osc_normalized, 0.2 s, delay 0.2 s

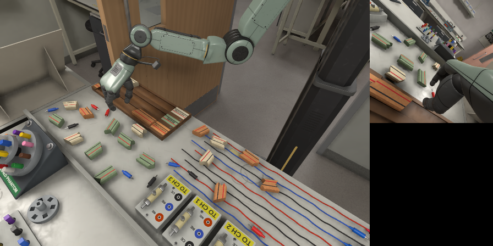R 538 404 75, 11 -3 -99, 25 97 0, 25, tips 20 26 148, 20 86 150, 8 54 84, -14 50 76. Base. Camera 26 851 637, 32 -62 -72, -87 -49 3

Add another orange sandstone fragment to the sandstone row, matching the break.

[0.234, 0.119, -0.008, -0.030, -0.096, -0.036, 0.56, 0.000, 0.000, 0.000, 0.000, 0.000, 0.000, 0.000, 0.000, 0.000, 0.000, 0.000, 0.000, 0.000, 0.000, 0.000]
